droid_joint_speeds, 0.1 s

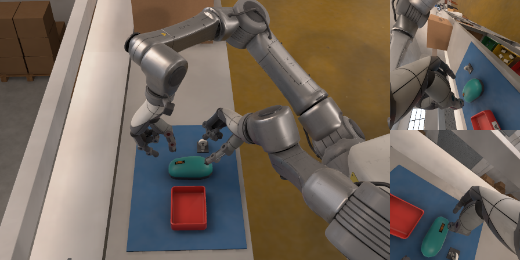R joints -46 127 65 94 -69 90 -129, 479 -363 71, -36 17 -92, 83 -39 -40, 16, tips 15 28 134, 17 72 135, 7 47 80, -11 43 71. L joints 137 25 -91 118 57 -30 43, 380 -309 92, 59 -23 -77, 29 95 -7, 40, tips 12 -12 134, 17 -90 136, 7 -47 80, -11 -43 72. Torso joints 590. Camera 711 424 891, -27 -68 -68, -92 38 -1

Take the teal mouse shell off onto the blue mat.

[-0.01, 0.03, -0.02, 0.01, 0.05, 0.01, 0.11, 0.85, 0.000, 0.000, 0.000, 0.000, 0.000, 0.000, 0.000, 0.000, 0.000, 0.000, 0.000, 0.000, -0.13, -0.15, -0.06, -0.13, -0.13, 0.10, -0.15, 0.61, 0.000, 0.000, 0.000, 0.000, 0.000, 0.000, 0.000, 0.000, 0.000, 0.000, 0.000, 0.000, 0.000]
